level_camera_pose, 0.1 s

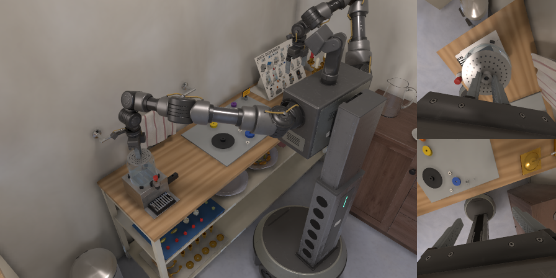R 417 918 1574, 0 100 0, 79 0 62, 110. L -359 1080 1130, 0 100 0, -4 0 100, 23. Base. Camera 2094, -2 66 75, 100 4 0
R604729644500600500579500562110 L410770533500600500496500600023 B500500500

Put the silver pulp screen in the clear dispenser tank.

L410772533500600500496500600017
